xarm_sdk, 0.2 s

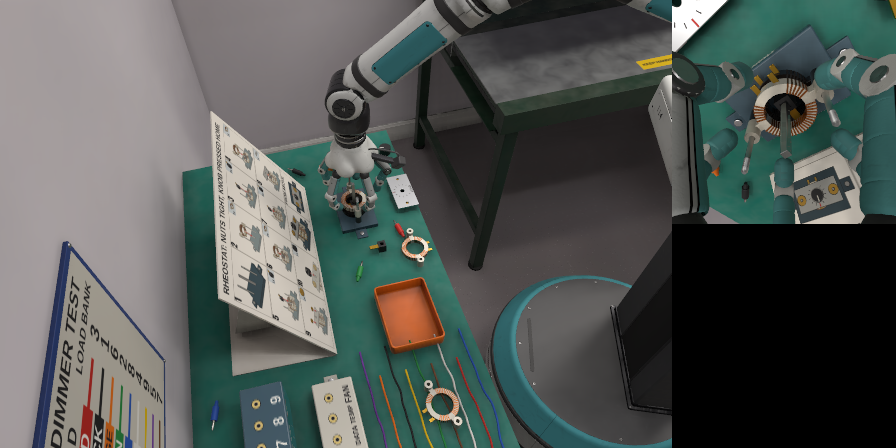R 698 -1 69, 0 0 -100, 93 37 0, 80, tips 0 -48 146, 46 -15 146, 28 39 146, -28 39 146, -45 -15 146. Camera 555 717 884, 16 -60 -78, -98 -17 -7
arm.set_servo_cartesian([698.3, -0.8, 68.5, -179.8, -0.2, 111.9])
arm.set_gripper_position(428)
arm.move_thumb(0.0, -47.7, 146.2)
arm.move_index(45.6, -14.8, 146.2)
arm.move_middle(28.3, 39.1, 146.4)
arm.move_ring(-27.8, 38.6, 146.3)
arm.move_little(-45.4, -14.8, 146.3)

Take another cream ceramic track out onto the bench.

arm.set_servo_cartesian([698.9, -0.9, 51.4, -180.0, -0.1, 111.9])
arm.move_thumb(0.0, -47.6, 146.1)
arm.move_index(45.0, -14.8, 146.2)
arm.move_middle(27.9, 38.8, 146.3)
arm.move_ring(-27.8, 38.3, 146.2)
arm.move_little(-45.0, -14.8, 146.2)
